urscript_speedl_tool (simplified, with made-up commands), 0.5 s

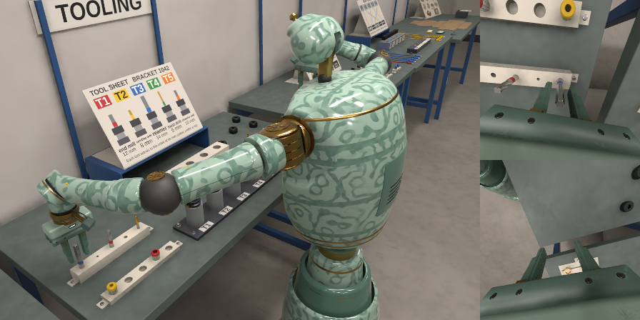R 266 533 1588, -1 100 0, -78 -1 63, 54. L -461 704 789, 0 100 0, -69 0 -72, 32. Base. Camera 1602, -2 48 88, 100 4 0

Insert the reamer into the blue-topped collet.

right: speedl(in_tool([0.000, 0.000, 0.000, 0.00, 0.00, 0.00]), a=5)
right: rq_move(129)
left: speedl(in_tool([0.000, 0.000, -0.025, 0.00, 0.00, 0.01]), a=5)
left: rq_move(255)
set_base([0.000, 0.000, 0.000])
